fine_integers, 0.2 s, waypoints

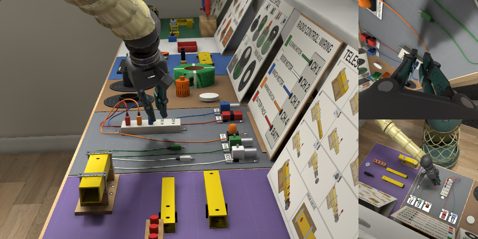R 782 -76 85, 24 37 -90, -97 10 -22, 16. Camera 324 -1335 493, 36 88 -31, 92 -39 -4
78168,-7635,8529,-18421,19590,1507,1600

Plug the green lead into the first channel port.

78686,-9428,10101,-21988,17531,-1965,1603
